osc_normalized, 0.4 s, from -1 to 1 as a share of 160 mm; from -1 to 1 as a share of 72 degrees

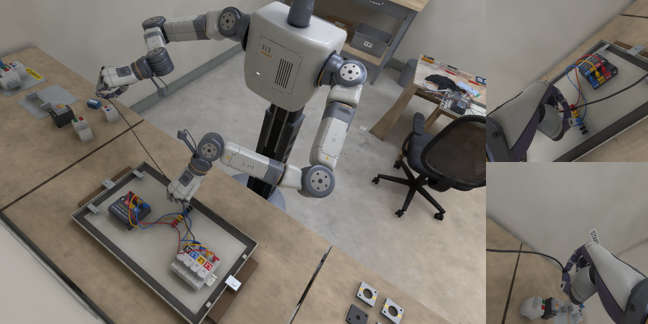R 530 -395 289, 35 -49 -80, 85 -19 49, 0, tips 18 36 107, 19 55 109, 7 45 63, -10 43 56, -22 41 51. L 581 -13 131, -4 -8 -100, -100 8 4, 0, tips 18 -39 107, 19 -51 108, 7 -44 63, -10 -43 56, -22 -42 51. Base. Camera 938 361 942, -58 -29 -76, -58 80 14

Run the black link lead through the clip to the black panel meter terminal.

[0.125, 0.034, -0.638, 0.000, 0.000, 0.000, 1.00, 0.000, 0.000, 0.000, 0.000, 0.000, 0.000, 0.000, 0.000, 0.000, 0.000, 0.000, 0.000, 0.000, 0.000, 0.000, -0.154, 0.208, -0.251, 0.184, -0.028, 0.056, 1.00, 0.000, 0.000, 0.000, 0.000, 0.000, 0.000, 0.000, 0.000, 0.000, 0.000, 0.000, 0.000, 0.000, 0.000, 0.000, 0.000, 0.000, 0.000]
